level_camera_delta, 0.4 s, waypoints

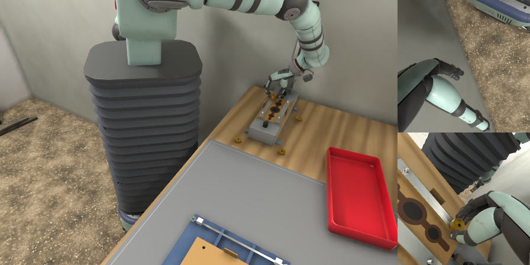R 308 527 875, -1 100 0, -93 -1 38, 19, tips 13 23 105, 20 55 105, 5 54 106. L -320 866 1253, -72 67 18, -69 -71 -12, 81, tips 13 10 103, 18 -89 104, 3 -89 105. Base. Camera 1366, 2 64 77, 100 -3 0

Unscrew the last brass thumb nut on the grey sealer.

R500501500499569499507t501496500i500504500m500504500 L499500499 B501500500
